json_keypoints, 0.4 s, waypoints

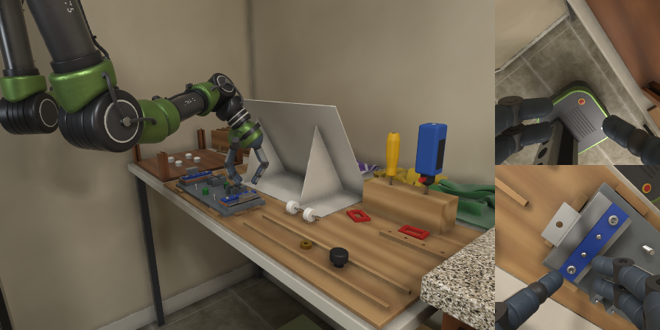R 511 -73 86, -2 2 -100, -69 72 3, 26, tips 0 -22 145, 12 21 147, -12 21 147. L 327 423 159, 0 0 -100, 75 -66 0, 40, tips 0 29 129, 12 -28 131, -12 -28 131. Base. Camera 44 -775 366, 54 80 -28, 82 -57 -5
{"right": {"points": [513.1, -76.1, 206.2, 527.1, -90.2, 85.6, 495.2, -56.7, 86.9], "thumb": [0.0, -22.1, 145.3], "index": [11.5, 21.3, 146.7], "middle": [-11.5, 21.2, 146.6]}, "left": {"points": [327.1, 423.2, 278.8, 349.2, 403.2, 158.8, 304.1, 442.7, 158.9], "thumb": [0.0, 29.2, 129.1], "index": [11.5, -28.0, 130.8], "middle": [-11.5, -27.7, 130.8]}, "base": [0.0, 0.0, 0.000]}

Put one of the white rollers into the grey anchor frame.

{"right": {"points": [560.3, -173.9, 205.6, 562.7, -196.1, 85.5, 557.5, -150.4, 85.8], "thumb": [0.0, -21.9, 145.1], "index": [11.5, 21.2, 146.8], "middle": [-11.5, 21.4, 147.0]}, "left": {"points": [327.0, 423.0, 278.7, 348.9, 403.2, 158.7, 304.2, 442.4, 158.8], "thumb": [0.0, 29.2, 129.0], "index": [11.5, -27.6, 130.7], "middle": [-11.5, -27.3, 130.8]}}
